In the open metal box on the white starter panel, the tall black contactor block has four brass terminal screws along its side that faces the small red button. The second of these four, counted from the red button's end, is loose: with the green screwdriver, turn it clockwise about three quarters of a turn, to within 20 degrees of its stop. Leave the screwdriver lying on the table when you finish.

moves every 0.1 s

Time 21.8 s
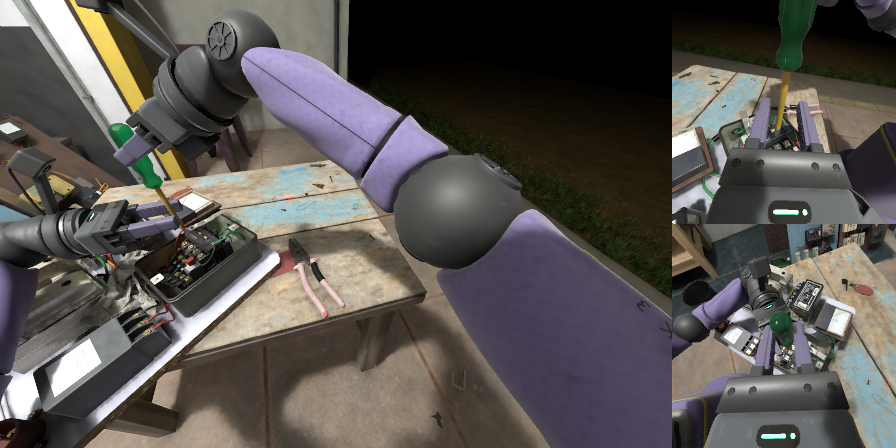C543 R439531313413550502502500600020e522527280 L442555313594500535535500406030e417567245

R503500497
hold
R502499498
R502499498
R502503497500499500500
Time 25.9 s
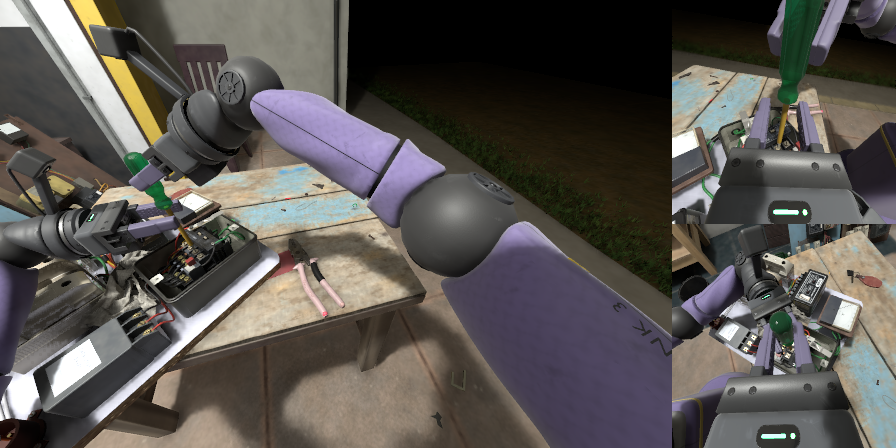C543 R439539312414551502503501600020e525532281 L442555313594500535535500406030e417567245

hold
R501499497499497502500
R501499497499495502500
R501500498499500501500
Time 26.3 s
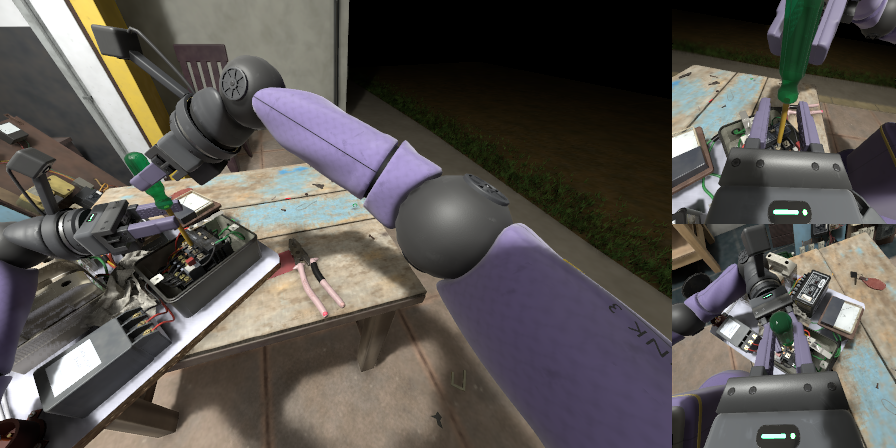C543 R439539312414551499499501600020e524532281 L442555313594500535535500406030e417567245

R501500498499506501500
R502500499499508501500
R502500499499508501500
R502501499
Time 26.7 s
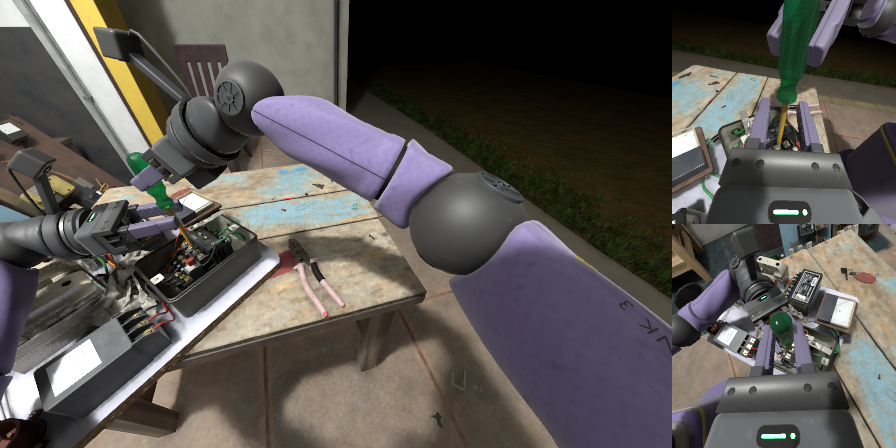C543 R439540312414550508509501600020e527532282 L442555313594500535535500406030e417567245

R503501499
hold
R502501498500500500500
hold
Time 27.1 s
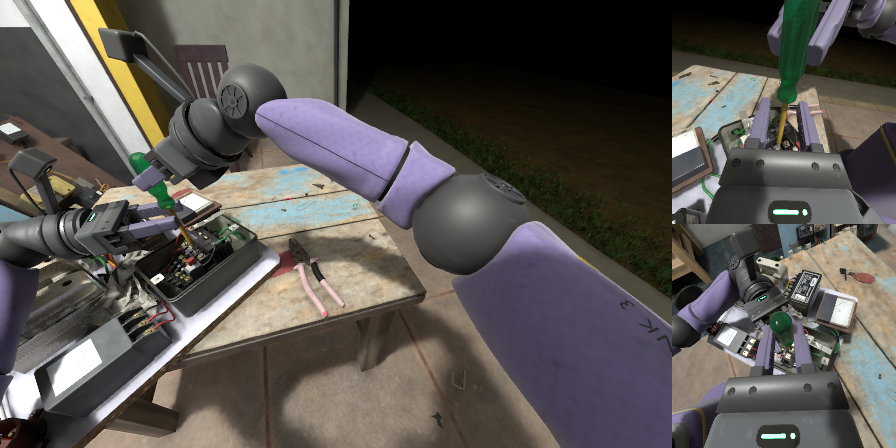C543 R439540313413549508510501599020e528532282 L442555313594500535535500406030e417567245

hold
R501501499500503499500
R501501499500507499500
R502501499500511500500
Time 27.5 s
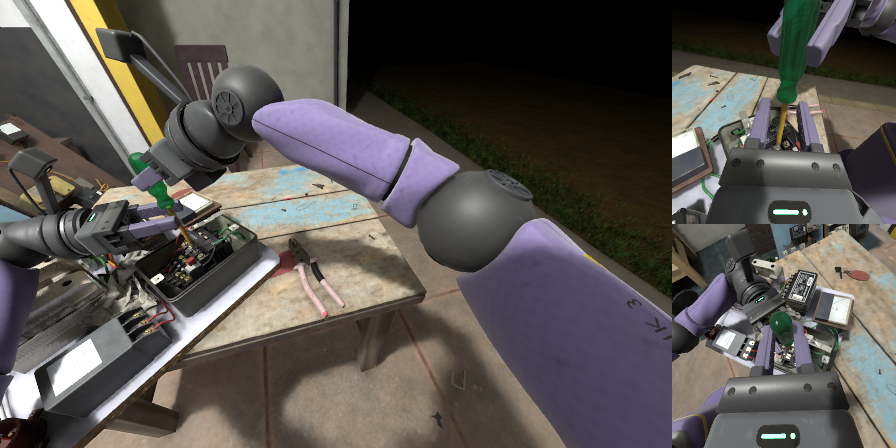C543 R439540313414549515518501598020e529532283 L442555313594500535535500406030e417567245

R502501499499515500500e506489500
R502501499499517499500
R502501499499518499500 L501499499
R502501499499519499500
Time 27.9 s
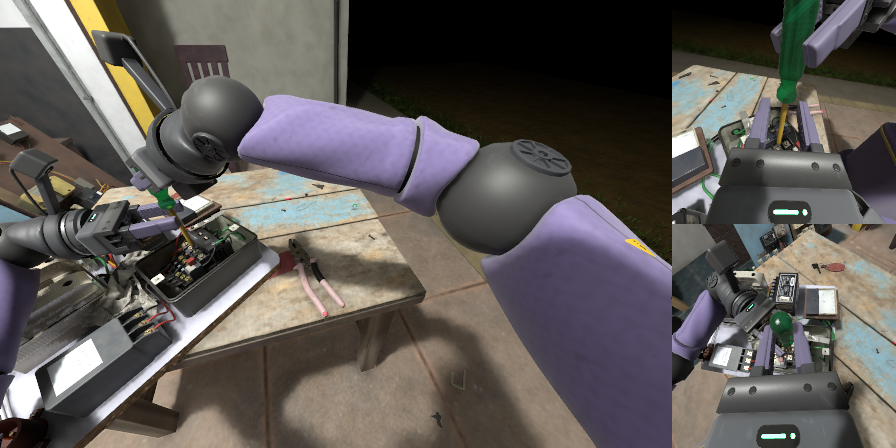C543 R436538313420549536542502591020e528524282 L439553313594500535535500406030e414565245

R502501499499519499500
R502501499499519499500
R502501499499519499500
R502501499499520499500
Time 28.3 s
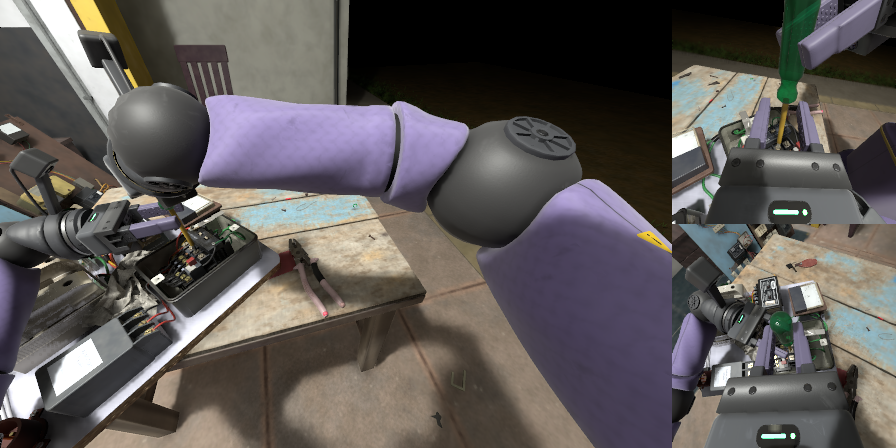C543 R436538313434549557566502575020e524520280 L439553313594500535535500406030e414565245

R502501499499520500500
R502501499499518500500
R502501499499517500500
R502501499499514500500
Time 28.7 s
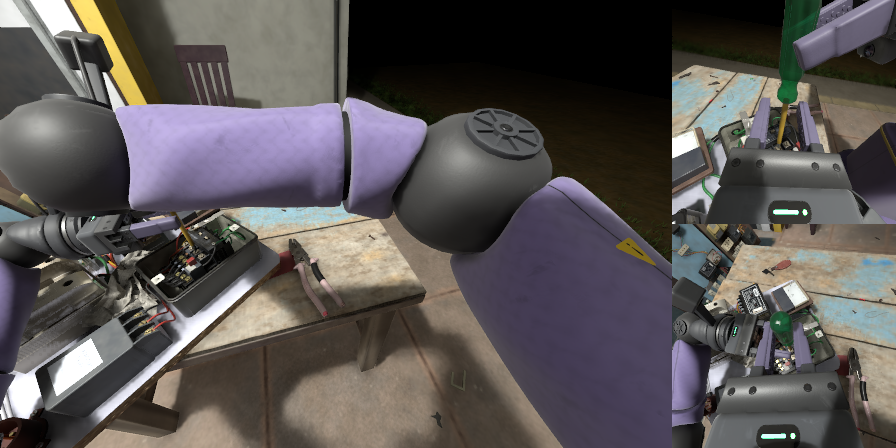C543 R436538313449549571582502558020e517518277 L439553313594500535535500406030e414565245

R502501499499510500500
R502501499499506500500
hold
hold
